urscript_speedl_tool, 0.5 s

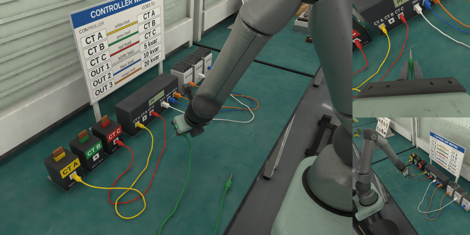R 24 588 665, -24 85 47, 88 -1 47, 12. Base. Camera 684, 0 62 78, 100 0 0

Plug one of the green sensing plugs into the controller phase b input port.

speedl(in_tool([0.133, -0.044, 0.151, 0.44, 0.00, -0.70]), a=5)
rq_move(255)
set_base([0.000, 0.000, 0.000])
